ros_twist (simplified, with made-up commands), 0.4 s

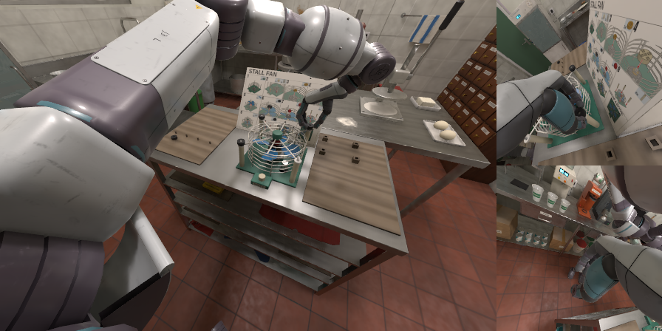R 620 -439 284, 0 0 -100, -100 9 0, 36, tips 21 30 153, 30 86 155, 6 86 155. L 816 299 147, 0 0 -100, 46 -89 0, 21, tips 21 -36 153, 30 -78 155, 5 -76 155. Base. Head 45 45. Camera 215 57 496, 50 50 -70, 71 -71 0

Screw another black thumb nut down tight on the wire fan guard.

right_twist: {linear: {x: 0.000, y: 0.000, z: 0.000}, angular: {x: 0.00, y: 0.00, z: 0.00}}
right_gripper: {position: 0.036}
right_thumb: {thumb_x: 0.000, thumb_y: 0.000, thumb_z: 0.000}
right_index: {index_x: 0.000, index_y: 0.000, index_z: 0.000}
right_middle: {middle_x: 0.000, middle_y: 0.000, middle_z: 0.000}
left_twist: {linear: {x: 0.000, y: 0.000, z: 0.000}, angular: {x: 0.00, y: 0.00, z: -0.45}}
left_gripper: {position: 0.006}
left_thumb: {thumb_x: 0.000, thumb_y: -0.004, thumb_z: 0.000}
left_index: {index_x: -0.002, index_y: 0.005, index_z: -0.002}
left_middle: {middle_x: 0.002, middle_y: 0.003, middle_z: -0.001}
cmd_vel: {linear: {x: 0.000, y: 0.000}, angular: {z: 0.000}}
head: {pan: 0.00, tilt: 0.00}
